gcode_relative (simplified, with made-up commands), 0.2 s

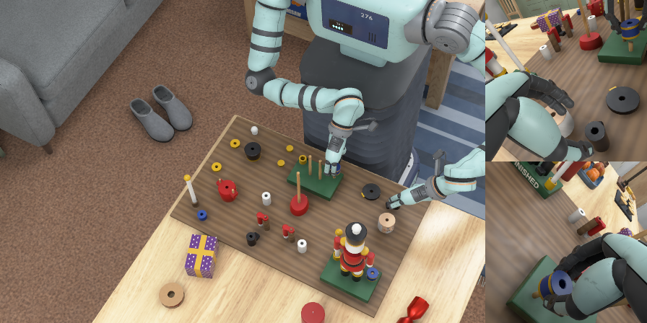R 344 61 86, 0 0 -100, 100 0 0, 22, tips 13 21 104, 20 55 106, 6 55 105. L 349 264 87, -22 -31 -93, -81 58 0, 43, tips 13 -11 104, 20 -67 105, 5 -68 105. Base. Camera 1242 452 1755, -41 -32 -85, -50 86 -9

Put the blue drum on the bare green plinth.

T1 G91 G1 X0.1 Y-0.2 Z-7.4 A0.0 B0.0 C0.0 S7.6
T2 G91 G1 X0.0 Y0.0 Z0.0 A0.0 B0.0 C0.0 S43.9
